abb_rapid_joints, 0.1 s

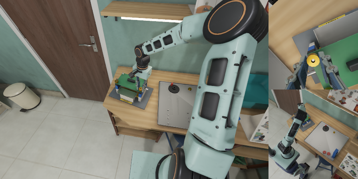R joints 12 41 44 103 -35 51 -108, 492 171 159, 0 0 -100, 42 91 0, 27. Torso joints 406. Base. Camera -4 146 737, 63 9 -77, 14 -99 0
MoveAbsJ [12.0,40.6,43.5,102.7,-35.1,51.1,-107.8], vmax, fine, tool0;
g_MoveTo 26.6;
Set_torso [405.5];
Set_base [0.0,0.0,0.0];

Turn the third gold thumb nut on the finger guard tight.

MoveAbsJ [7.8,38.5,37.4,102.7,-30.0,49.1,-84.1], vmax, fine, tool0;
g_MoveTo 17.7;
Set_base [-0.1,0.1,0.0];
